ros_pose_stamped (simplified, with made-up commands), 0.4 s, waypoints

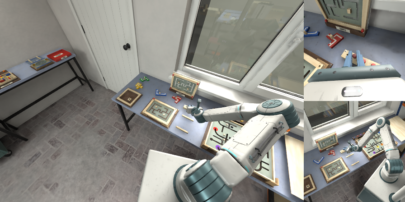R 628 -30 52, 80 14 -59, 18 -98 0, 12. Base. Camera -2 166 825, 62 14 -78, 22 -98 0
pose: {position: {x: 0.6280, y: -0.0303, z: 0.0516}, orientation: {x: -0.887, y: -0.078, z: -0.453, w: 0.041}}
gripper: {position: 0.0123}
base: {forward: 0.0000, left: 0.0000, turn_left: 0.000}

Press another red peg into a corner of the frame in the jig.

pose: {position: {x: 0.6145, y: 0.0096, z: 0.0828}, orientation: {x: -0.887, y: -0.078, z: -0.452, w: 0.042}}
gripper: {position: 0.0003}
